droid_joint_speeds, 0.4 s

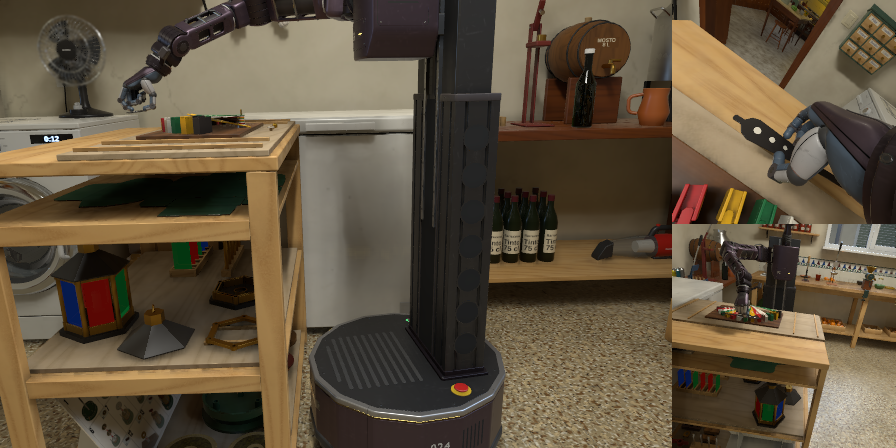R joints 96 40 -119 76 72 -35 62, 644 -206 898, 2 17 -98, 99 -12 0, 12, tips 14 21 90, 14 56 92, 5 37 58, -8 34 51, -18 33 47. Torso joints 649. Base. Camera 395 1126 944, -18 -95 -27, -98 19 -2

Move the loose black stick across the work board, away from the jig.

[0.21, 0.20, 0.00, 0.97, -0.73, -0.63, 1.20, 0.89, 0.000, 0.000, 0.000, 0.000, 0.000, 0.000, 0.000, 0.000, 0.000, 0.000, 0.000, 0.000, 0.000, 0.000, 0.000, -0.002, 0.000, 0.000, 0.000]
